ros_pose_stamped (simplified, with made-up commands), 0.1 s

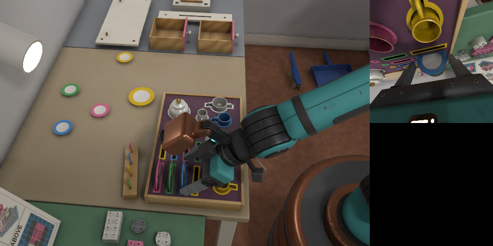R 606 92 59, 67 2 -75, -3 100 0, 82. Camera 560 504 731, 8 -64 -77, -99 -12 0
pose: {position: {x: 0.6062, y: 0.0920, z: 0.0586}, orientation: {x: -0.014, y: 0.934, z: 0.006, w: 0.356}}
gripper: {position: 0.0817}

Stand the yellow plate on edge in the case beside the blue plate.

pose: {position: {x: 0.6137, y: 0.0855, z: 0.1015}, orientation: {x: -0.009, y: 0.950, z: 0.001, w: 0.312}}
